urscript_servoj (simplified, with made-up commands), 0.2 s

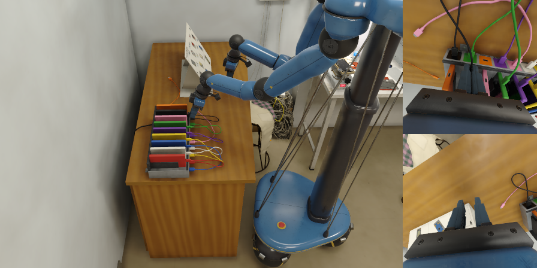R joints 12 3 105 0 -101 -4, 467 -294 905, 12 -2 -99, 12 99 0, 23. L joints -30 32 49 -15 -67 47, 613 -37 843, 33 7 -94, -21 98 0, 6. Torso joints 762. Base. Camera 291 1222 1915, 16 -71 -68, -98 -20 -1
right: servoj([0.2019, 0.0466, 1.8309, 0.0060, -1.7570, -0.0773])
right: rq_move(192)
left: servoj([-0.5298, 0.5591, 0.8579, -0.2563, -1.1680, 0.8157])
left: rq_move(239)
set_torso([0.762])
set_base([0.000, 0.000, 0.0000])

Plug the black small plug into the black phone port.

right: servoj([0.2016, 0.0477, 1.8289, 0.0060, -1.7567, -0.0771])
left: servoj([-0.5277, 0.5671, 0.8429, -0.2555, -1.1600, 0.8150])
left: rq_move(255)
set_base([0.000, 0.000, -0.0001])
